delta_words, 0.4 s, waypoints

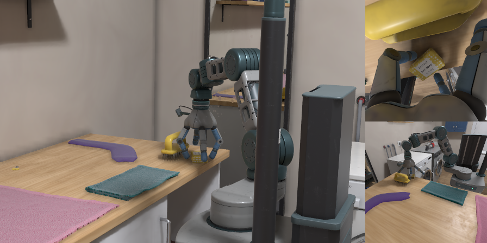R 68 491 2037, 0 100 0, 100 0 9, 66, tips 0 -43 158, 124 0 138, 0 43 158, -124 0 138. Camera 515, 0 18 98, 100 -2 0

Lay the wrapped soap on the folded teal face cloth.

R right 0 close 16t500509500i499500501m500491500r500500500
